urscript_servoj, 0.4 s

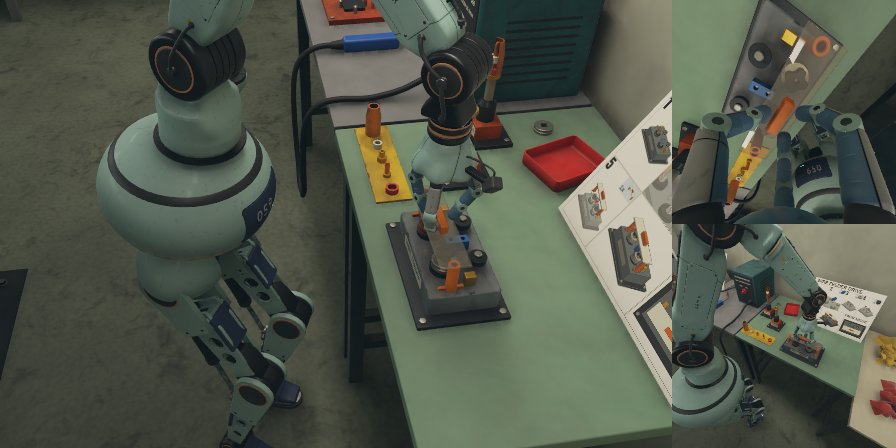R joints 14 16 113 2 44 139, 414 -103 129, 0 -1 -100, -90 -44 1, 32, tips 0 -25 146, 20 12 145, -21 12 145. Torso joints 287. Base. Camera 505 -887 828, -23 70 -68, 95 31 0
servoj([0.2363, 0.2789, 1.9758, 0.0320, 0.7660, 2.4248])
rq_move(197)
set_thumb([0.000, -0.025, 0.146])
set_index([0.020, 0.012, 0.145])
set_middle([-0.021, 0.012, 0.145])
set_torso([0.287])
set_base([0.000, 0.000, 0.0000])

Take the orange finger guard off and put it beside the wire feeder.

servoj([0.2366, 0.2889, 1.9822, 0.0348, 0.7469, 2.4210])
rq_move(190)
set_thumb([0.000, -0.026, 0.146])
set_index([0.023, 0.013, 0.146])
set_middle([-0.023, 0.013, 0.146])
